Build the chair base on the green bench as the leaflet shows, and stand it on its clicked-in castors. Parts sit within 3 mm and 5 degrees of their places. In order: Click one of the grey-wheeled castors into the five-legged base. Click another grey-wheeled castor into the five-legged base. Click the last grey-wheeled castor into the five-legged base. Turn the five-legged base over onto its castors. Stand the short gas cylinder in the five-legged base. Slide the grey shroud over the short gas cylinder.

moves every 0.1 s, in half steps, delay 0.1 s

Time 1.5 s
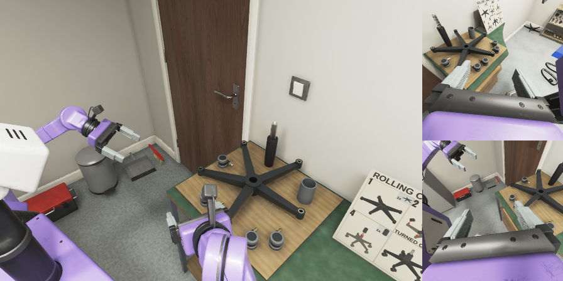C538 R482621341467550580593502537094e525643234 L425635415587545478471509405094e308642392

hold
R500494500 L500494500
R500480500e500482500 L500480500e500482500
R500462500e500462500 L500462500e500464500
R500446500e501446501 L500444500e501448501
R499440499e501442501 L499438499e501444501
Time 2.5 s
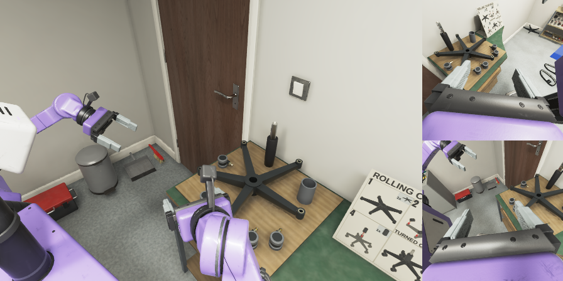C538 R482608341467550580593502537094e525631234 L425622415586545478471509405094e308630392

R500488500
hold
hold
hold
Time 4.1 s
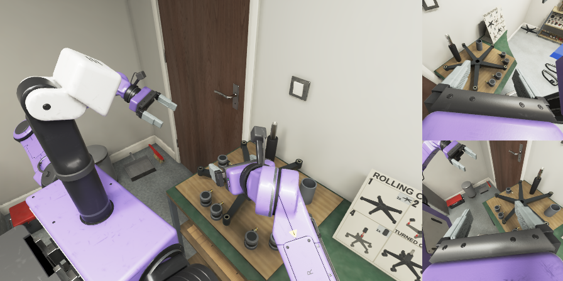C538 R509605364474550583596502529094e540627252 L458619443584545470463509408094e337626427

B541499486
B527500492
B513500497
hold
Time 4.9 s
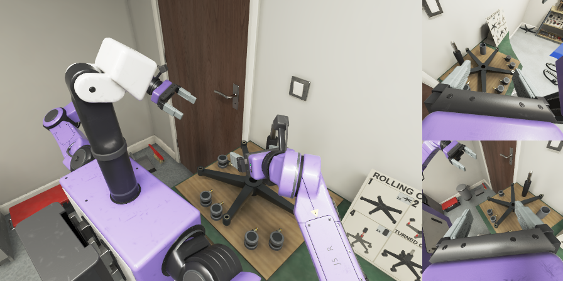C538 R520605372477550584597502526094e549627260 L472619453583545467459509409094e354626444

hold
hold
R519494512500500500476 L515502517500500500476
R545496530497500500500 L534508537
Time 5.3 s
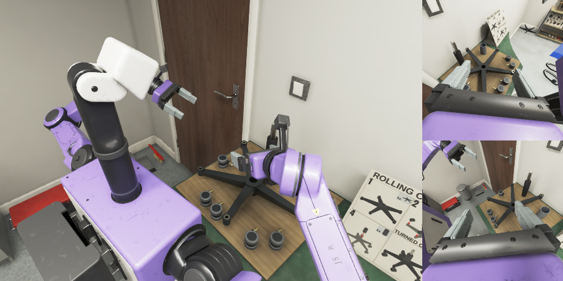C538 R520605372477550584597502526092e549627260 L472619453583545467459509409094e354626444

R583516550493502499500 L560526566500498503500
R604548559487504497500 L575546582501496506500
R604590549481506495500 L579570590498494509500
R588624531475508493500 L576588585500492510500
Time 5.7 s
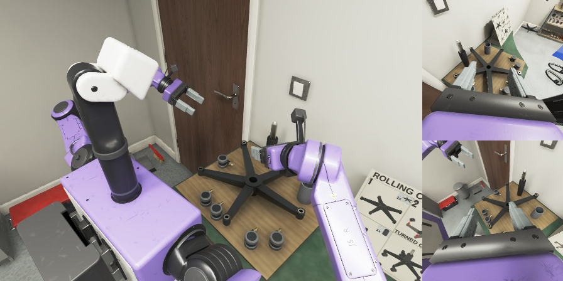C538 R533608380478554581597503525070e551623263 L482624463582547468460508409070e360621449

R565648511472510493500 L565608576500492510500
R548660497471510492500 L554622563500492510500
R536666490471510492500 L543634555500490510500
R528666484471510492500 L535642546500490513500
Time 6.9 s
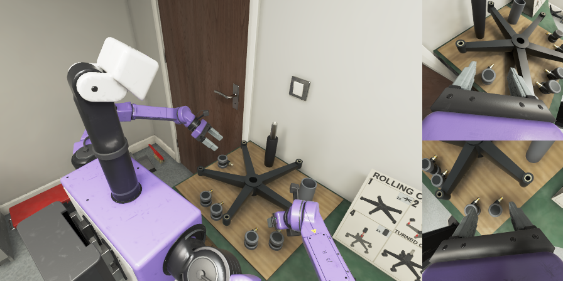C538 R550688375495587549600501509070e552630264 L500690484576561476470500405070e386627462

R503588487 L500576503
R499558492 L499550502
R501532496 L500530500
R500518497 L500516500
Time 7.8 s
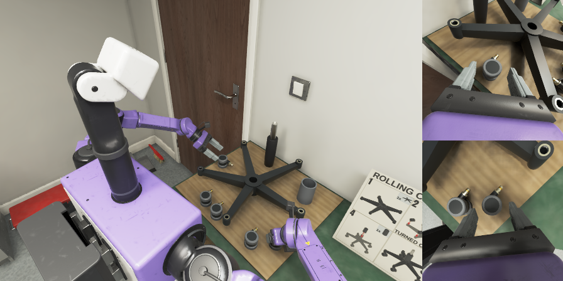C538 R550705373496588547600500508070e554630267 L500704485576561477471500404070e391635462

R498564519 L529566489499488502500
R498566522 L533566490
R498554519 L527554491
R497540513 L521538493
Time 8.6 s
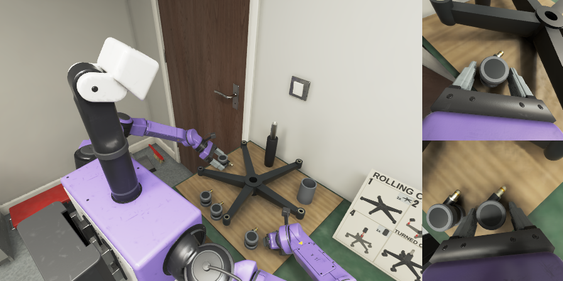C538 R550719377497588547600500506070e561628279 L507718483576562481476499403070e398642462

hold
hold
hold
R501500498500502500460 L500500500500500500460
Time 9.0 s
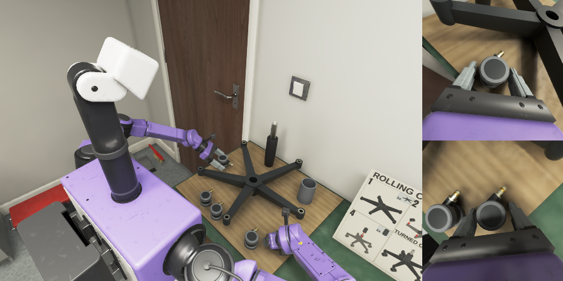C538 R550719377497588547600500506070e561628280 L507718483576562481476500403070e398643462

R500500500500502500460 L500500500500500500460
R500500500500500500460 L500500500500500500460
R500500500500500500490 L500500500500500500490
R500500500500500500490 L500500500500500500490
R500500500500500500490 L500500500500500500490
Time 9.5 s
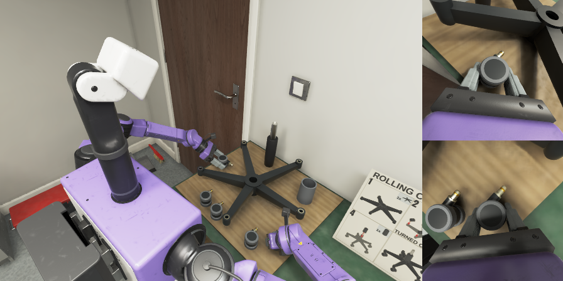C538 R550719377498588547600500505053e561628279 L507718483576562481476500403052e398643462

R500494500 L500496500
R503474500 L502478501
R507448501502502501500 L503458502503500500500
R513420503506514515500 L507440508512506501500
R520406503511526529500 L511434511525514504500
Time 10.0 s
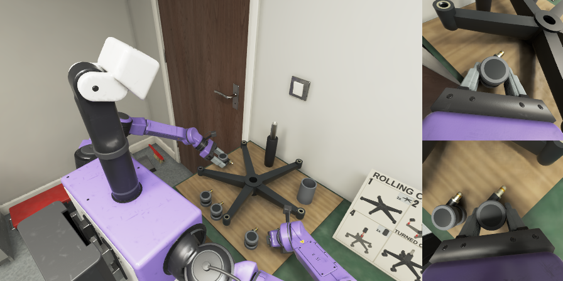C538 R551714377497588547600500505053e560628278 L507714483576562482476500403052e398642462

R523412506515536542500 L515436517536522506500
R523428506517542549500 L518444516545528508500
R522442507519546550500 L518454519549530508500
R522450507519548550500 L517462521549530508500
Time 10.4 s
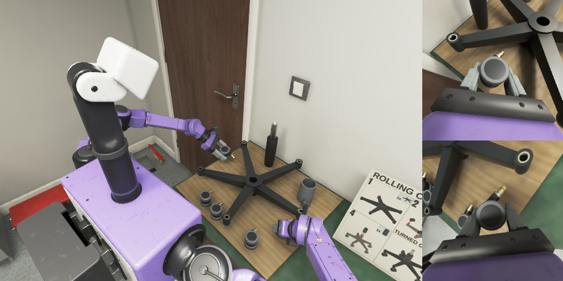C538 R554700378488582556596524485053e555629269 L510704486572567486464519409052e399634463

R524450509519546550500 L517466521551530507500
R527452508519546550500 L517470521552530508500
R528454509520546552500 L520470520552532508500
R531454509519546553500 L521472522552532508500
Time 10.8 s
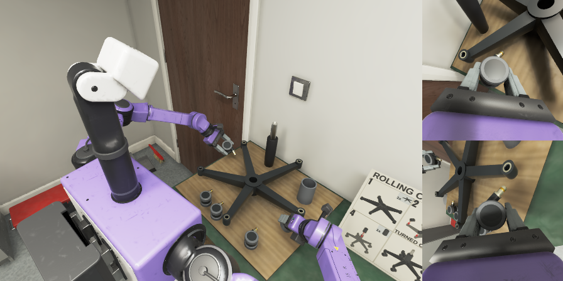C538 R558692380482571568578553465053e551631263 L513698489568573494448542426052e402628464

R533456510518548552500 L521472525552532508500
R534456512518546552500 L523472526552530505500
R534458512519548550500 L523474526552530505500
R536458513519546550500 L523474526552530505500
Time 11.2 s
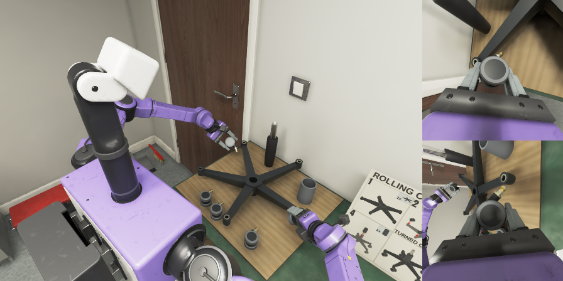C538 R564684381483558580546576455053e548633260 L516694493565576505434559452052e407623463

R539458515519548550500 L525476527553532507500
R539460518519546550500 L525476527553532507500
R537466524518546552500 L526476528552532505500e529472492
R535472530518546552500 L527476527552530505500e529476492
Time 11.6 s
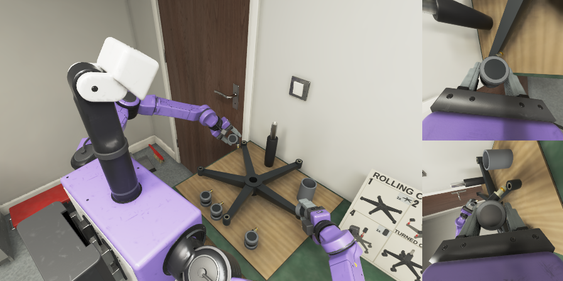C538 R570678384491545589509589456053e547635258 L521690498564575516426566485052e411619462

R526482538518548552500 L527474527552530505500e532476492
R519494543517548549500 L527476527551528507500
R507508546517548549500 L529476528548526504500
R497522546517546549500 L531480525540524504500
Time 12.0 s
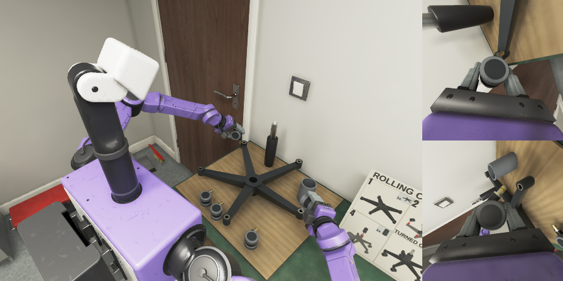C538 R575675390504534594471590468053e549633261 L525686502565571527425563517052e416615461

R488534544515542545500 L528488522533520503500
R483544540511536537500 L522496517524514501500
R484546530509524525500 L513508510517508501500
R487540520 L506514505
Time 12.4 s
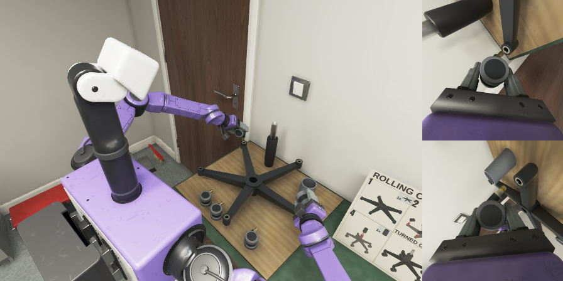C538 R574680398519529594444581486053e555630269 L530684506568566532427557537052e420614460

R491528511 L502514501
R495516503 L501510498
R497506500500500500500
hold
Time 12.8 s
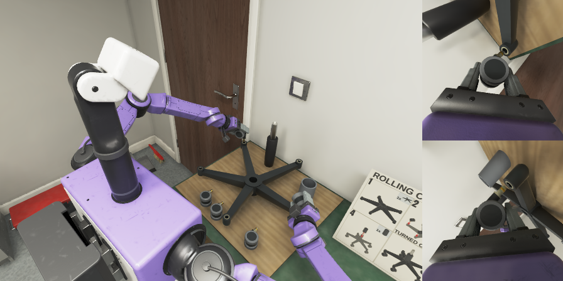C538 R572685400521529593440579489053e559629275 L531687506568565534427556539052e422615460

hold
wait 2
R496502502 L499500502498498496500
R493504502502500501500 L498504506497496495500
R493510502 L498510506
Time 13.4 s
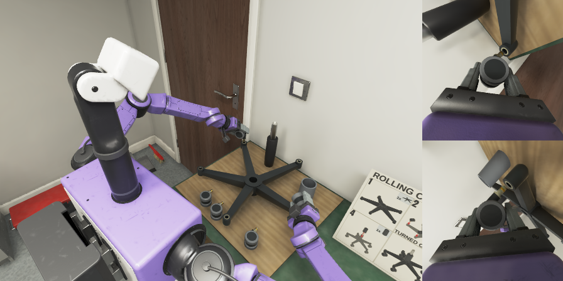C538 R572685400521529593440579489053e559629275 L531687506568565534427556539052e422615460

R496514502 L499516504
R499520502 L500520500
R500522500 L500522497
R498520499 L498518499
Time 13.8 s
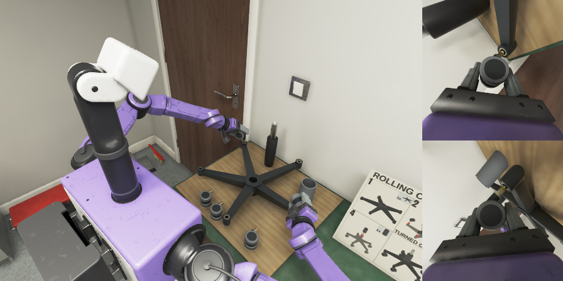C538 R571687400521528594440579490053e560629276 L530689507569564534428558537052e422617460

R500516497 L498514499
hold
hold
hold
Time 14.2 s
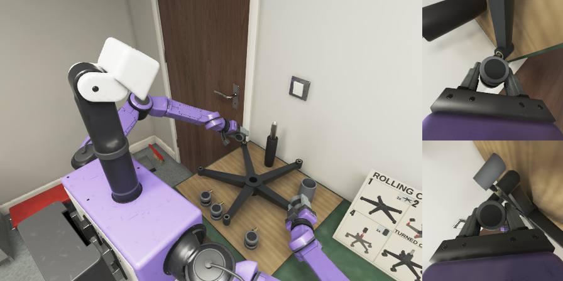C538 R571690400521528594440579490053e560630278 L531692507569564534428558537052e423618460

R500512497 L498510499
R500522497 L498522499
R500530497 L498530499
R500528497 L497528498500500500500
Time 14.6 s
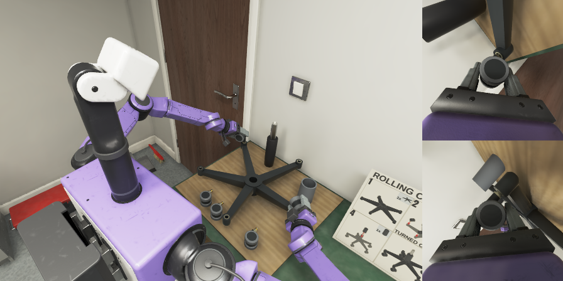C538 R571692400521528594440579490053e561630279 L531693507569564534428558537052e424619460

R500532497499500502500 L497532498
R500534497 L498536499
R500536497 L498536499
R500532497 L500536500
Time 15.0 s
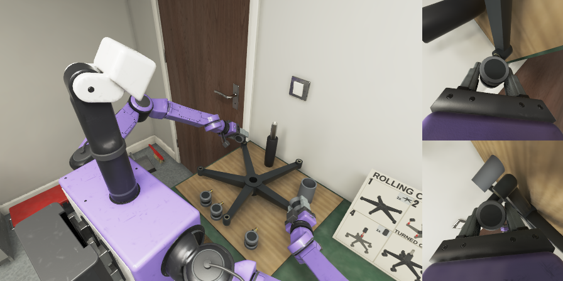C538 R571692401521527594441580490053e561630280 L530694507570563535428559537052e424620460

R500520497 L500524500
R498508496 L500510500
R498498496 L500500500
R498490496 L498490499
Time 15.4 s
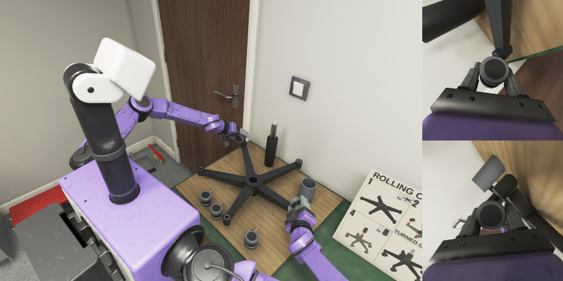C538 R571692401521527594441580490053e561630280 L530694507570563534428559537052e424620460

R498488496 L498488499
hold
hold
hold
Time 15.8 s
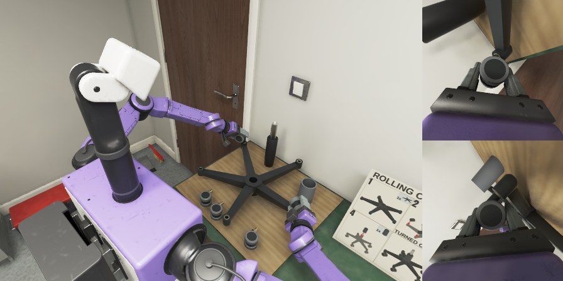C538 R571692401521528594441580489053e560630278 L531693507569564534428559537052e423619460

hold
hold
R498494496502500504517 L496492499500500500518
R499492494 L494490498
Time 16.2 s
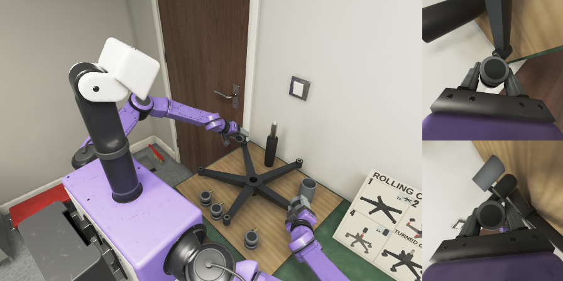C538 R571692400521528594441580489053e560630278 L531693507569564533428559537052e423619460

R497496490 L492492497
R497498490 L491496495
R495496481 L482486491
R491488463498498499500 L466470478
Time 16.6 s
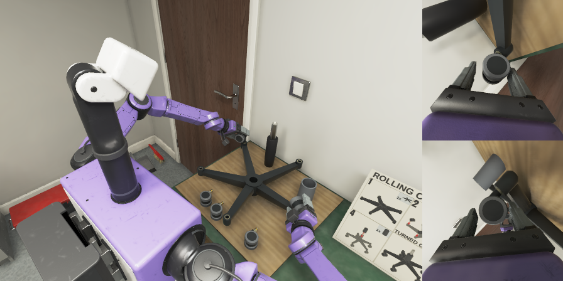C538 R571690399520528594440579490070e560630277 L530691506569564534428559537070e422618460

R489472440493492492500 L446450449495492496500
R485460425487482484500 L431440420488484493500e393476510
R485456432483476479500 L439452409480474487500
R489460446483472476500e448490436 L454470416477468484500e438508504
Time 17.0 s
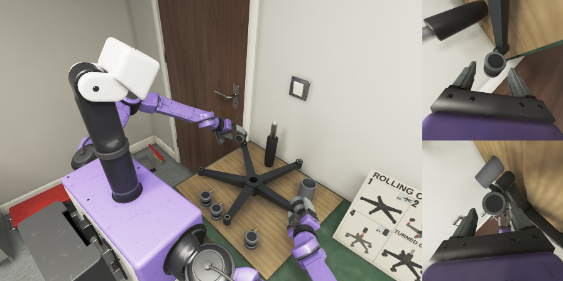C538 R570687391518531594443581484070e553632265 L522685500569564534427560533070e411613461

R491466460481470475500e467472461 L471490426472462483500e451524504
R493468467478466473500e475464473 L477500429468456480500e466528504
R490466467474462469500 L477504426462450477500e473534505
R480466467470458466500 L476504420460446476500
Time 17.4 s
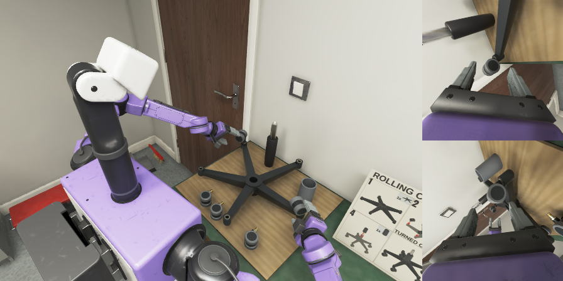C538 R568681383507539592459585468070e545630256 L515682486567563539429570508070e400616462

R471474469469456465500 L476506417460444476500
R461488475470456464500 L476510417460444476500
R454500481470456464500 L478512419459444475500
R449512488470456464500 L478514419460444473500
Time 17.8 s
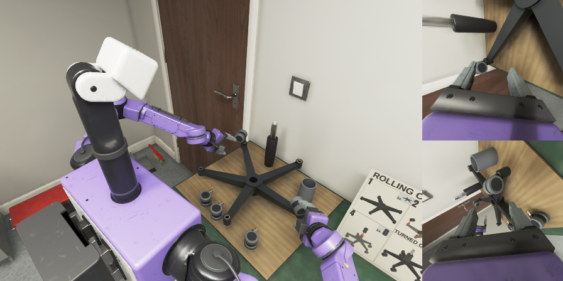C538 R564676377495553584486583446070e542626254 L511683473562564545443576470070e399620463

R443520491470456464500 L476516417460444473500
R444526494470456464500 L476516417459444475500
R445530495469458465500 L479516417459444475500
R450532496469458465500 L479518417459444475500
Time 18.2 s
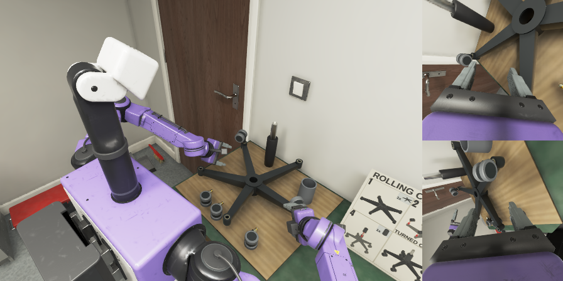C538 R555679376488569571519572433070e544626255 L507685459557566549470572437070e402623463

R451534497470458466500 L479518417460444476500
R451536497472456465500 L478520419460444476500e543532501
R451536497472456465500 L477520416460444476500
R453536498470458464500 L477522416459444475500
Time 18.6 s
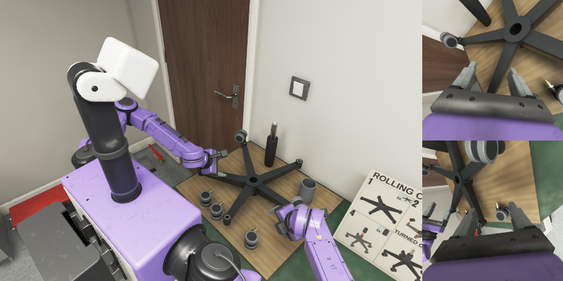C538 R546685375487583555548554431070e550628262 L503688445551571550503556417070e409627463

R456536498470458464500 L477522416459444475500
R456538498470458464500 L479524417459444475500
R456540498470458464500 L478524414460444476500
R453542501472460468500e537536585 L478530406459444475500
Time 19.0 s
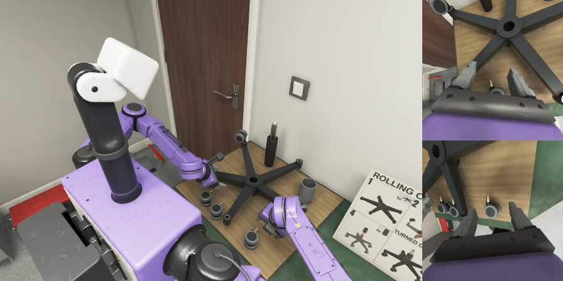C538 R539691375494593537574529439070e557632272 L499691431545575548538532413070e416633462

R453544501475464470500e532534586 L474536398460446476500
R455548502480472477500 L474542398468456480500
R458548502485478480500 L476546407477470487500
R469542501 L482544430488484493500
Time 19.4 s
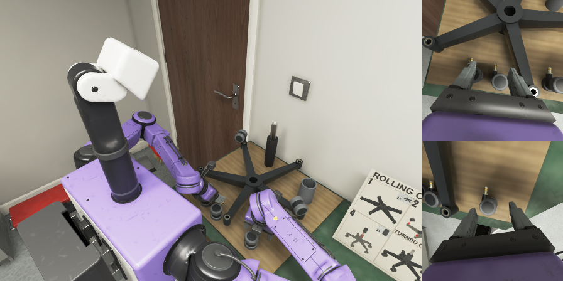C538 R531698375505597523589507454070e563638286 L495697415541580544566506425070e425641459

R479532501495492493500 L489538456
R490522500498498499500 L495526478
R494512501 L498516493
R497506500 L498508499500500500500
